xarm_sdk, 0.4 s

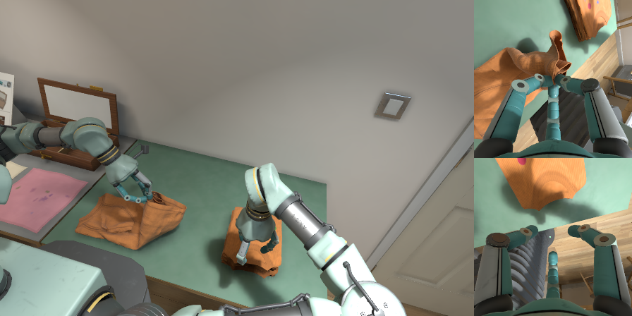R 344 -355 186, 0 0 -100, -71 -70 0, 55, tips 0 -36 147, 31 18 147, -31 18 147. L 427 -11 173, 0 -58 -81, 0 -81 58, 1, tips 0 12 145, 7 -4 144, -6 -3 143. Base. Camera -70 -363 819, 76 13 -63, 25 -96 10
right.set_servo_cartesian([344.4, -355.2, 185.6, -180.0, -0.1, -45.5])
right.set_gripper_position(330)
right.move_thumb(0.0, -35.7, 146.7)
right.move_index(30.7, 18.0, 146.9)
right.move_middle(-30.7, 17.8, 147.2)
left.set_servo_cartesian([427.1, -10.6, 173.2, 144.3, 0.0, -0.2])
left.set_gripper_position(7)
left.move_thumb(0.0, 11.6, 145.0)
left.move_index(6.6, -3.7, 143.6)
left.move_middle(-6.0, -3.0, 143.4)
base.move(0.0, 0.0, 0.0)

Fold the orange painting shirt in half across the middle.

right.set_servo_cartesian([344.4, -355.3, 185.5, -180.0, -0.1, -45.5])
right.set_gripper_position(331)
right.move_thumb(0.0, -35.6, 146.7)
right.move_index(30.7, 18.2, 146.9)
right.move_middle(-30.1, 18.0, 147.1)
left.set_servo_cartesian([427.2, 9.6, 178.6, 140.4, -0.1, -0.3])
left.set_gripper_position(0)
left.move_thumb(0.0, -1.8, 137.8)
left.move_index(-8.3, 5.0, 133.2)
left.move_middle(8.8, 5.7, 133.2)
base.move(0.1, -0.1, 0.0)
